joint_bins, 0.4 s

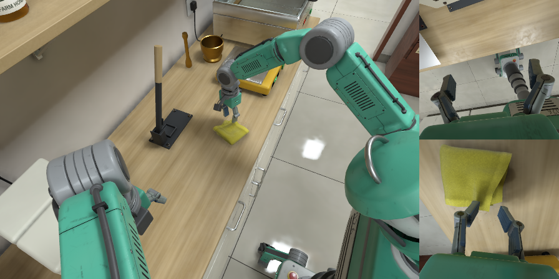R joints 129 13 -1 80 -9 -51 -74, 583 -393 48, -4 2 -100, 93 -35 -5, 37. L joints 153 16 39 83 -29 -84 35, 496 189 348, 0 0 -100, 0 -100 0, 116. Torso joints 240. Base. Camera 291 241 828, 32 -50 -80, -87 -48 -4

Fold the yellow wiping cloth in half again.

119 131 128 126 127 129 125 57 128 128 128 128 128 128 128 255 128 128 128 128
